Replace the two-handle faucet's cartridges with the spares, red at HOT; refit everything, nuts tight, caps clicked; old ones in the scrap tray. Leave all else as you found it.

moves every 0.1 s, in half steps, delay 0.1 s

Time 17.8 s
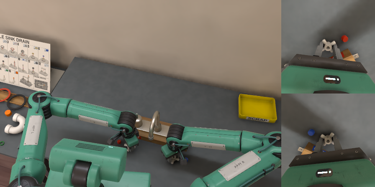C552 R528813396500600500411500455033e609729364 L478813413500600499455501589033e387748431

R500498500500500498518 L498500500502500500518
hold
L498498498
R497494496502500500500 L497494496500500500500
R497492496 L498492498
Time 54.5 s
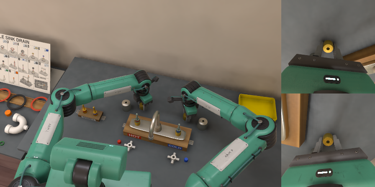C552 R549813452499600499482501598034e599728380 L495812471500600501553501415034e411744431

R498500498500500500500 L500502498
R498498498500500500518 L500500498500500500518
hold
hold
L497496496
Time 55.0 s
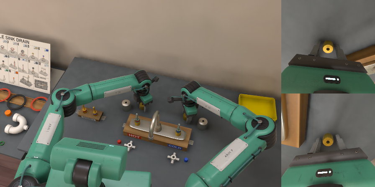C552 R549814453499600499482501598052e599729380 L495813471500600501552501415052e411744431

R499492496 L497492496
R497478496 L498476498
R498458498500498500500 L498456498500502500500
R494432499500490500500 L489436496500520500500
R489412496500480500495 L476424495500540500495
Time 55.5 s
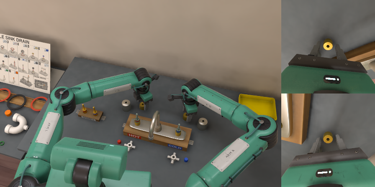C552 R549808453499600499481501598052e600727379 L495807471499600501551501414052e411742431

R475402497502472498500e490462502 L454424493500556500500
R458406496500466498494e482460512 L431432491498566500495
R440416498500464500500e474464522 L410446490498570500500
R428426496500464500495 L402458489498568500494
R417438492500464500500 L397468486498566500500
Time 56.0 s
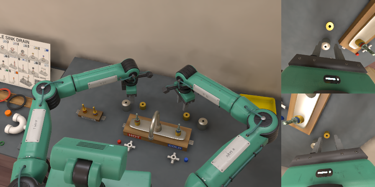C552 R539785452500600499455500589036e597718379 L479790469500600501499501400037e396732431

R410448490500464500496 L397474486498564500495
R405462484500464500500 L395480486498564500500
R402470481500464500500e451478540 L393484487500564500500
R399478475500464500500e449480541 L391490485500564500500
R400486469500464500500e449484539 L393494485498564500500
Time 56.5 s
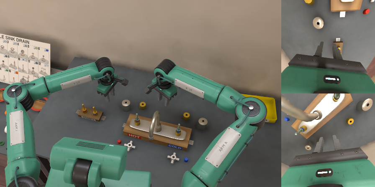C552 R516774449500600499428501570032e587711388 L452785466501600501444501417032e369730428

R401494465500464500500 L393500485498566500500
R405500464500464500500 L397504486498568500500
R415508462500464500500 L403510487500570502500
R428514466500466500500 L418516488500568502500e440506465
R454520477500474500500 L445520491498554502500e463506477
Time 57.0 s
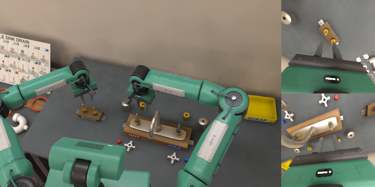C552 R492775440501600499410501543032e575709397 L426786463501600501407501464032e346733418

R479520488500482502500 L474518495498538500500e484514491
R497514495500490502500 L493514497500520500500e496514499
L500504498500508500500e502502502
Le505502503
R500498498
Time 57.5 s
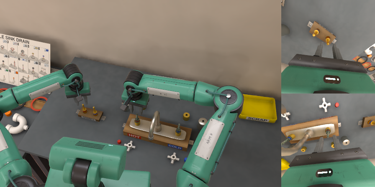C552 R487778438501600500405501532032e571710400 L420790463501600500401501488032e340734414

hold
L502500498
hold
hold
R504498497 L502498498
R505498497 L504498497
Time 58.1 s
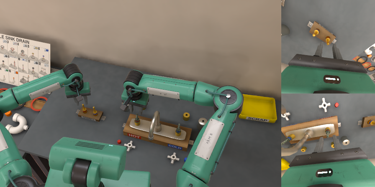C552 R487778438500600500405501532032e571710400 L420790463501600500401501488032e340735414

hold
hold
hold
R502518498 L501516504
R504538497 L502534510
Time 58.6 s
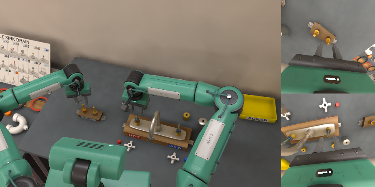C552 R488778438500600500405501532032e571710400 L421790463501600500401501488032e340735414

R504552497 L502550508
R502550498 L500550502
R501538496e495516507 L500540498
R499522496 L500524498
R500508498 L501510496
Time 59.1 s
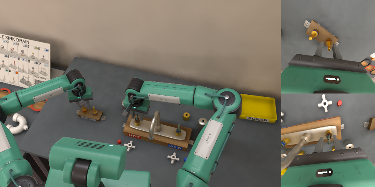C552 R488790438501600499405501532032e572716402 L421801464501600500401501488032e341740415

hold
hold
R502500498500500500468 L500498500500500500468
hold
hold
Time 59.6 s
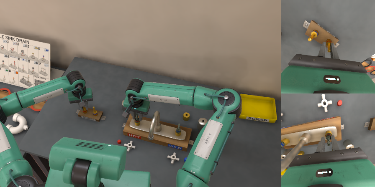C552 R488791438500600499405501532011e571716402 L421802464501600500401501488009e341741415

R504498497
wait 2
R504484497 L502488498
R504470497 L502478498
R504456497 L501468496
R504452497 L501464496
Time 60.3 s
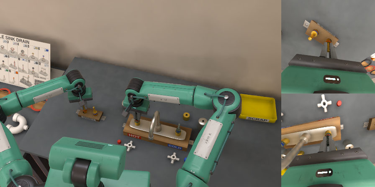C552 R488789438500600499405500532008e571716401 L420801464501600499401501488008e341740415

R503452495 L502462498
R504456497 L502464500
R511464502500502500500 L502466500e507478503
R524470507500506500500e512488487 L502466498e505480503
R554476514500508500500e530492478 L502464498
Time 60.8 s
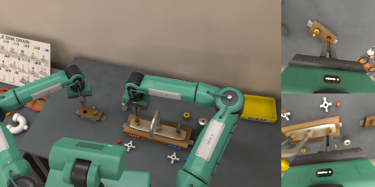C552 R489779438500600500405501532008e572711399 L421792464501600500401501488008e341736415

R582480522500510500500e547498468 L502464498
R603488526500510500500e557510460 L502468498
R611488526500510500500e560514455 L505468497500504502500
R613492524500510500500e554516456 L514470491500506502500
R611494525500510500500e551516457 L526470487500508500500
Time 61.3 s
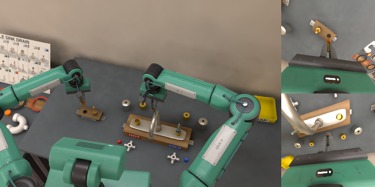C552 R509774444500600499408500540008e585711390 L421784464501600500401501489008e341732415

R611496523500510498500e545518460 L542474483500510500500
R613498522500508498500e541516461 L551476480500512500500
R610500521502508500500e535512462 L556480476500510500500
R612500518502508500500 L558482476500510500500
R609502517500508498500 L560486476500510500500
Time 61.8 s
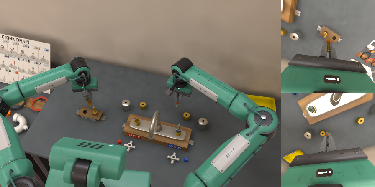C552 R538774451500600499412500548008e597715378 L432778460500600500400500497008e348729419

R612502518500510498500 L560488476500510498500
R612504518500510500500 L560492476500510498500
R612506518502508500500 L560494474500510500500
R607508517502508498500e511510485 L562494473500510500500
R607508517500510498500e506506491 L560494476502510500500
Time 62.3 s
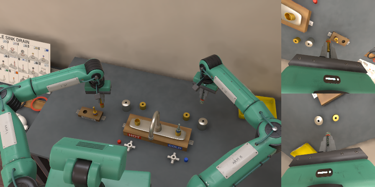C552 R568776456500600499416500554008e604720370 L448776454500600499400500506008e359727424

R609510517500510498500e504510497 L560496476502510498500
R608514517500508500500e502514500 L558496474500510498500
R607518517502508500500 L560498474500510500500
R606520517502510498500 L558500476500510500500
R604526518502510498500 L558502476500510500500
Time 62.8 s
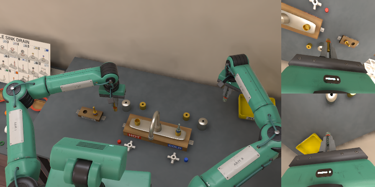C552 R597780461499600499421500561008e606723368 L464775448501600500401501515008e373726428

R600532519500510498500 L558502476500510498500
R587544519500510500500 L558504474500510500500
R573552516502510500500 L558506474500510500500e558498507
R545558509502508498500 L553510477500510500500
R519558502502506498500 L545510479502510498500
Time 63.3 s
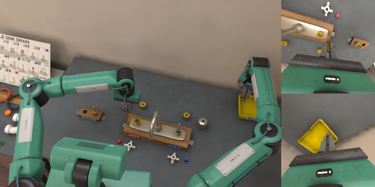C552 R622790466499600499427500568008e603729375 L480777442500600499403500524008e387726430

R500552500 L533512483502510498500
R496542499 L520514490500508500500
R496528499 L509514494
R496518499 L502512498500502500500
L497508496
